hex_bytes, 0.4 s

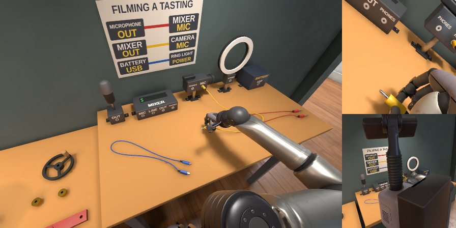R 165 520 412, -15 99 -3, -17 1 98, 0, tips 15 30 89, 16 47 91, 6 37 54, -9 35 48. Base. Head -38 46. Camera 550, 0 72 70, 100 0 0

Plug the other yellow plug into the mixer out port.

A8F8567088D79D8C41FFF8008008008008008008008077F38008107F1800800800800800
